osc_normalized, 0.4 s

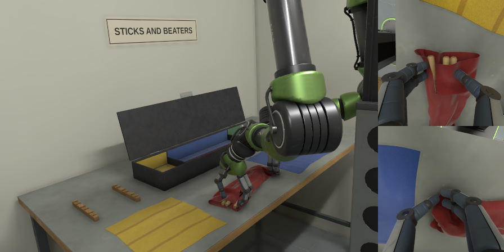R 314 -170 816, 0 0 -100, -27 96 0, 3, tips 0 -11 145, 12 9 146, -12 8 146. L 294 124 825, 5 0 -100, 99 16 5, 51, tips 0 35 145, 12 -33 146, -12 -33 146. Base. Camera -289 822 1295, 72 -65 -24, -68 -73 -8

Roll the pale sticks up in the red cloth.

[0.000, 0.000, 0.000, 0.000, 0.000, 0.000, 0.93, 0.000, 0.000, 0.000, 0.000, 0.000, 0.000, 0.000, 0.000, 0.000, -0.017, 0.009, 0.053, 0.001, -0.016, 0.042, 0.97, 0.000, -0.115, -0.030, 0.000, 0.106, -0.019, 0.000, 0.100, -0.023, 0.000, 0.000, 0.000]
